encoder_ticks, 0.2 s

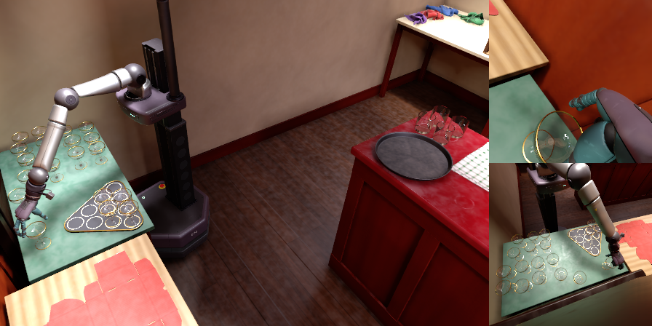R joints -3 86 22 47 -57 16 38, 768 167 128, 0 1 -100, 98 19 0, 96, tips 15 -12 123, 24 103 125, 7 107 125, -10 40 66, -22 39 60. Torso joints 837. Base. Camera 893 1605 1483, -53 -53 -66, -71 70 0
2014,3024,2300,2588,1399,2232,2479,96,15,-12,123,24,103,125,7,107,125,-10,40,66,-22,39,60,837,0,0,2048

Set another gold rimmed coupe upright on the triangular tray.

2013,3025,2298,2587,1399,2230,2480,96,15,-12,123,24,106,124,7,107,125,-10,40,66,-21,39,60,837,0,0,2048
